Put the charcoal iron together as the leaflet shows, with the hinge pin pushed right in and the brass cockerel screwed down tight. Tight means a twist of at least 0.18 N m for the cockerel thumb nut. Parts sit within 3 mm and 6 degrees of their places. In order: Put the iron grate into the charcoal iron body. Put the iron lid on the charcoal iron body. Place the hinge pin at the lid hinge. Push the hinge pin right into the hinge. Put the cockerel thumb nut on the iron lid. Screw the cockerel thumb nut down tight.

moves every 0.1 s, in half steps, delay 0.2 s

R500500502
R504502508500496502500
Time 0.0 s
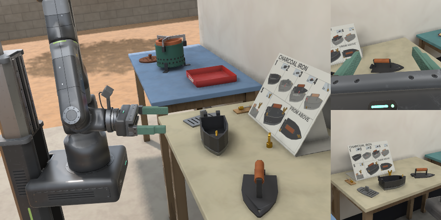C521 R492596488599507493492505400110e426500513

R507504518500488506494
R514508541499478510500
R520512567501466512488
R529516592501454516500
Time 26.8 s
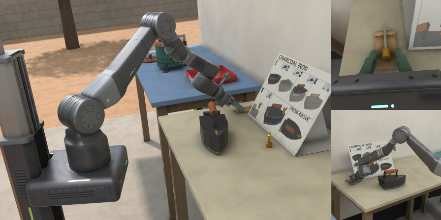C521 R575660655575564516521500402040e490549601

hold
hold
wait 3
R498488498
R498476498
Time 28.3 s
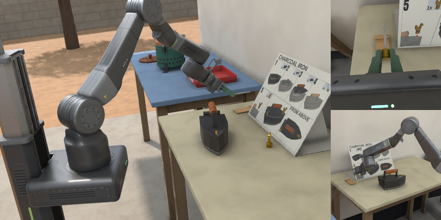C521 R563639649576564513518498402016e478530594

R399482442488510499500
R397488440488512499500
R399494440488512499500
R399500440488512499500
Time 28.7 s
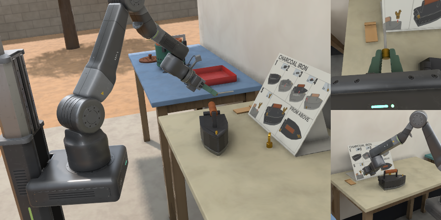C521 R542633637576564503512490401016e464519590

R401510438488512499500
R403518440488512499500
R417524445488510497500
R433532452490508499500
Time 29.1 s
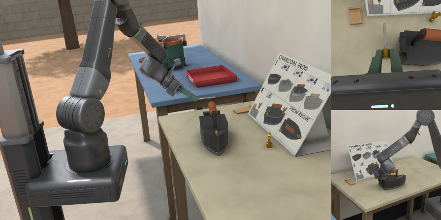C521 R522633626577564492504483402016e453514588

R458538466494506500500
R479538477
R493528488
R500516494500502500500
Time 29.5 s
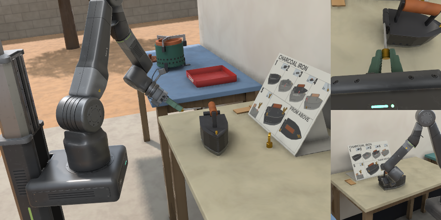C521 R505640614576562482497475403016e449515594

hold
hold
hold
R506498498
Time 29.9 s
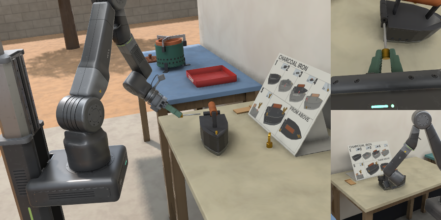C521 R504645613576562480496474403016e450518597

R512498497500498500500
R512500497
R510500499
R508498498
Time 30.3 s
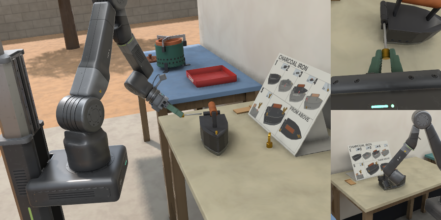C521 R506644612576562481497474403016e451518597

R508498496
R510498497
R510498499
R512498499
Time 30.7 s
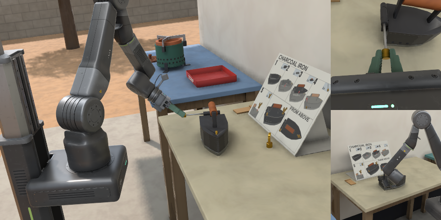C521 R508645612576562481497474403016e452518596

R514498499
R516498499
R516498499
hold
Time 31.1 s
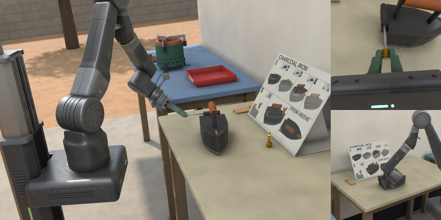C521 R509644612576563481497474403016e453518596

hold
hold
R502500498500500500500
hold
hold
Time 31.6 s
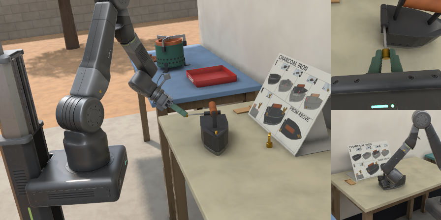C521 R510644612576562481497474403016e454518595

hold
R500500498
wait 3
R504500498500500500524
R508500496
R510500497
hold
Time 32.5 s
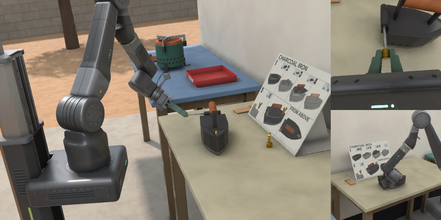C521 R510644612576562481497474403016e454518596

hold
R496498500
R488490501
R482478501502502500513
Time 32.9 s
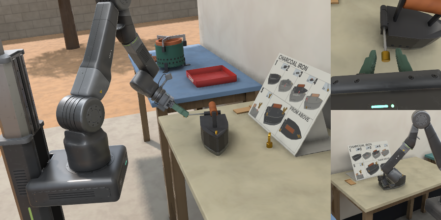C521 R511645612576562481497474403040e454518595

R484466499506512500500
R492458498512526501526
R506460496520544501500
R514468493526558501531
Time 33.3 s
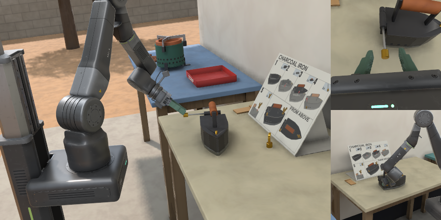C521 R508640613575563479493476403053e451515592

R518476493530564504500
R520484495530566504500
R520492495528566502500
R518498495528564502500
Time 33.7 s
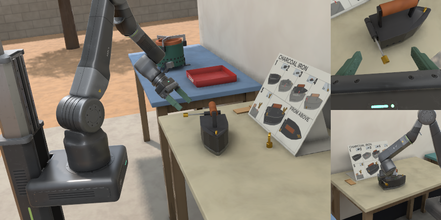C521 R511633612562569463455493411106e453513587

R518502497530564502500
R518508499530564502500
R516516501528564502500
R512520501526560501500
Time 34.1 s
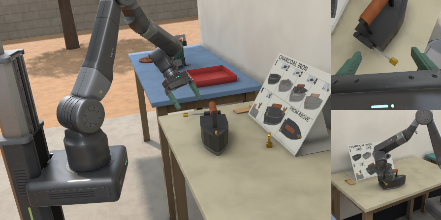C521 R515632611539580454417509445106e461515584

R508524500522546501500
R504524500516532501500
R500516500510520501500
R498508498506510500500
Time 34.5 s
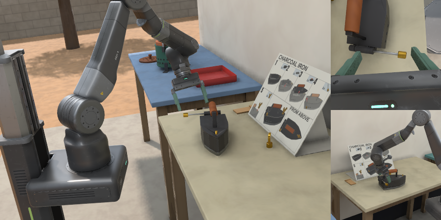C521 R518637612518589458402514488106e469518583

hold
R498500498
hold
hold
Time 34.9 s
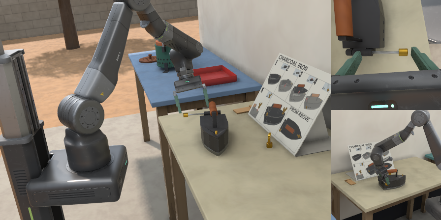C521 R519639612514591461401514499106e471519582

R500506500500502500500
R502512500
R502516500500502500500
R498514500500502500500
R498512498500502500500
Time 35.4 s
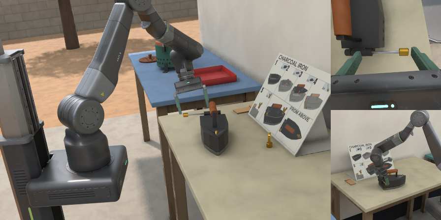C521 R519641612513591461401514499106e472520583

R498508498
R498506498
R498506498
R498508498
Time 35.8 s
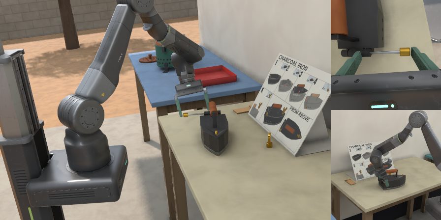C521 R519644612513591460401514500106e474522584

R498510498500500500493
R502510498
R504510498500498500484
R506508496500498500500
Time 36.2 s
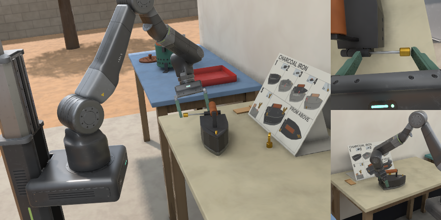C521 R519645612514591460401516501106e474522585

R508508494500498500489
R510508495
R512508495502498500490
R514508495
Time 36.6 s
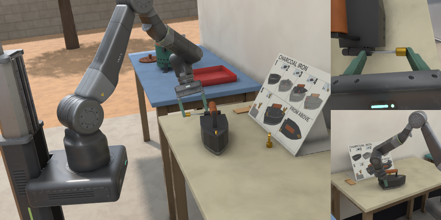C521 R520645613517590460402518500083e474522585

R514508493500498500490
R518508493
R518508493500498500490
R520508493500498498500
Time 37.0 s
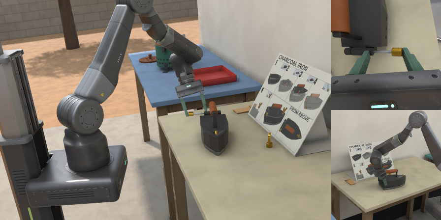C521 R521645613518590461402520499068e474522585

R519508491500498500489
R517506491500498500500
R519506491498498498488
R521506491498498496500
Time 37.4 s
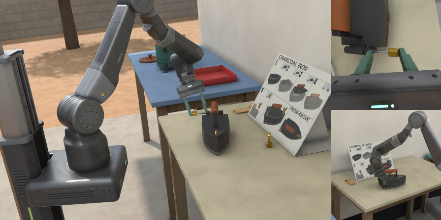C521 R523645613520590461402521498055e474522585

R519506491500496494489
R521506491500496492500
R519506491499494488491
R521506491499492484500
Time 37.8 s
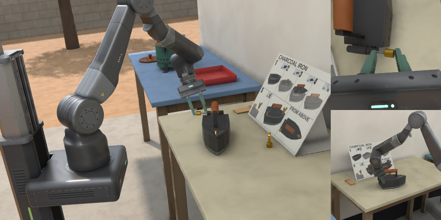C521 R525645613523589461403524497038e474522585

R519506491499492482500
R517504491499494486500
hold
hold
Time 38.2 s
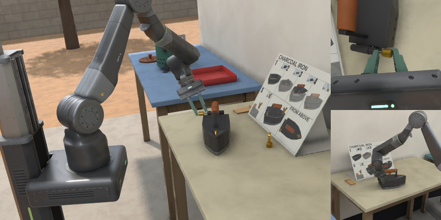C521 R526645613535586462406534492029e472522586

R510496495500500498512
R508488494
R504476496
R500470500498498498500
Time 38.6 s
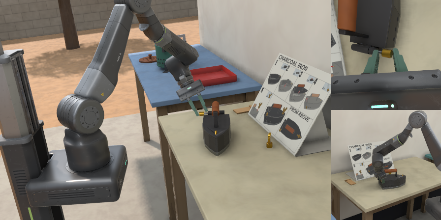C521 R527645613536585462407536492029e472522586

R496476500
R496486500500500500500
hold
R498498498
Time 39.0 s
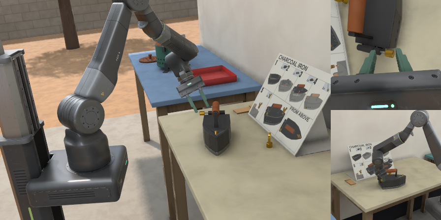C521 R527640612537585461407536491041e470519585

hold
hold
R504502498502504506516
R510506499501510512500
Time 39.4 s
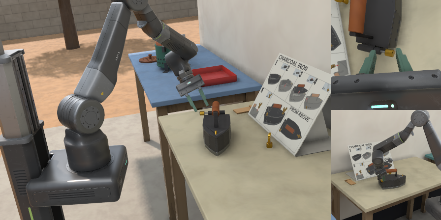C521 R527639613536585461407536491041e469519584

R514512499501514516500
R510514499503516518500
R506514498501514514500
R500512498501510510500
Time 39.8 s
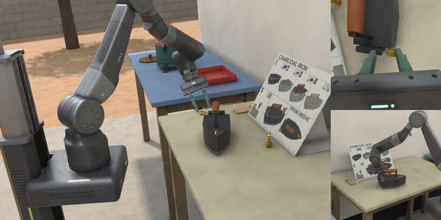C521 R529641613525588460404527499047e474522585

R498510500
R498508498
R498510498
R498514498500500500495
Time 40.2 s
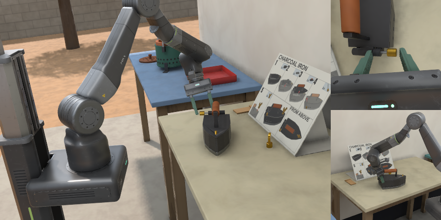C521 R530644613516590459402520506057e478525585

R498516498
R500516496500498500489
R502514496500498500500
R504514496500498500485
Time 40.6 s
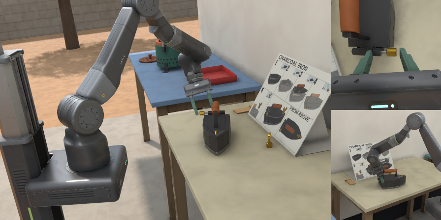C521 R530644613518589459403522506057e478525586

R506512496500498500500
R506512494500498500481
R499512490500496498500
R497512490498496496491
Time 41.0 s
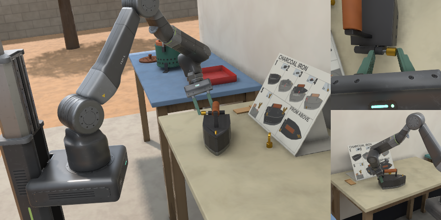C521 R532645614522589459403526504042e478525586

R497512490498498494500
R496512492498496494490
R498510492498496492500
R505512490499496490500
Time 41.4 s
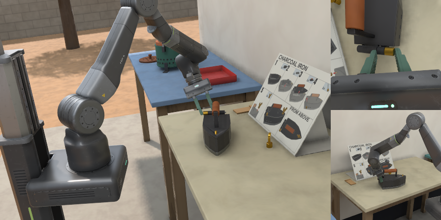C521 R532645613528587459405531501038e477525587

R507512490498496494500
hold
hold
R504506492
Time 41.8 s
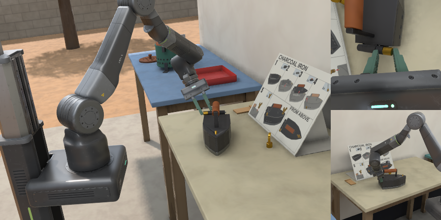C521 R531644614535584459407537498030e475524588

R500498496500500500512
R498482498
R500464498500500498517
R504442498502500494500
